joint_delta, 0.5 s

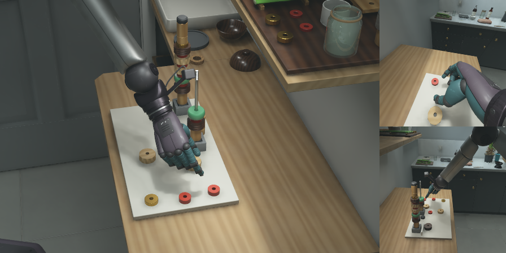R joints -33 62 -31 92 113 -16 -7, 671 11 85, 50 13 -86, 25 -97 0, 34, tips 15 13 124, 15 80 126, 6 44 74, -10 40 66, -22 39 59. Torso joints 767. Base. Camera 815 -1091 1061, -12 78 -62, 99 15 1

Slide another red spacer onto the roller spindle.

R595542572408530455415501t500499500i500500500m500500500r500500499l500500500 B500500500
